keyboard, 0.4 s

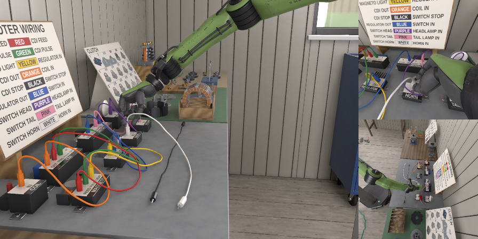R -155 292 989, -10 83 -56, -97 4 22, 7, tips 15 31 124, 15 63 125, 7 43 70, -10 41 62. Base. Camera 358, 0 28 96, 100 0 0

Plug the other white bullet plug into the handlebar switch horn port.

> d1 r50 s9 k4 q10 l3 middle 0 -1 2 ring 0 0 1
